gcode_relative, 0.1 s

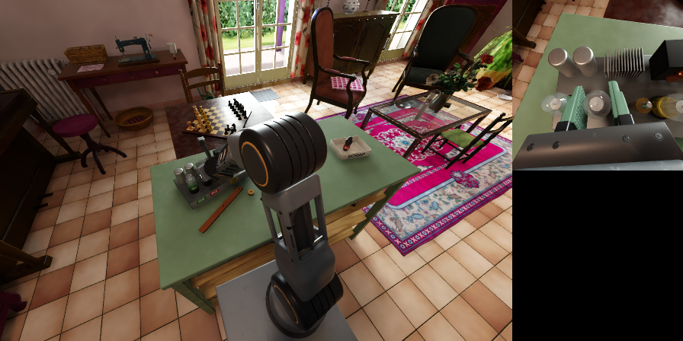R 561 128 123, 70 33 -64, 43 -90 1, 32. Base. Camera 14 135 652, 63 -27 -72, -39 -92 0

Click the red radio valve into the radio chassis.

G91 G1 X0.0 Y0.1 Z-2.3 A0.0 B0.0 C0.0 S0.0
